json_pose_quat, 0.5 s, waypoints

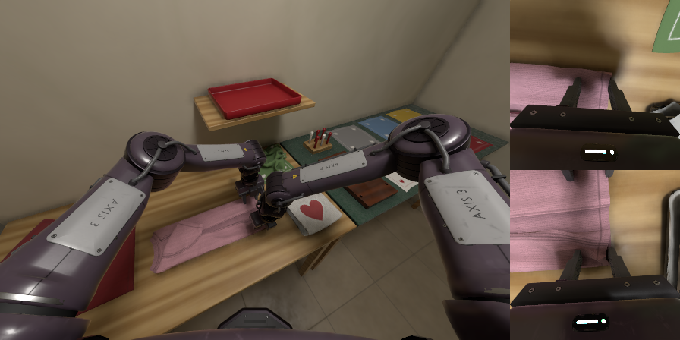R 463 -29 19, 23 11 -97, 42 -91 -1, 44. L 576 21 17, 0 0 -100, 42 -91 0, 45. Base. Head 0 45. Camera 138 0 643, 70 0 -71, 0 -100 0
{"right": {"position": [0.463, -0.029, 0.019], "rotation": [0.030, -0.968, -0.212, -0.126], "gripper": 0.044}, "left": {"position": [0.576, 0.021, 0.017], "rotation": [0.002, -0.977, -0.214, 0.000], "gripper": 0.045}, "base": [0.000, 0.000, 0.000], "head": [0.001, 0.787]}

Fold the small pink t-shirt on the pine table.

{"right": {"position": [0.462, -0.030, 0.014]}, "left": {"position": [0.576, 0.022, 0.012], "rotation": [0.001, -0.977, -0.214, -0.001], "gripper": 0.034}}
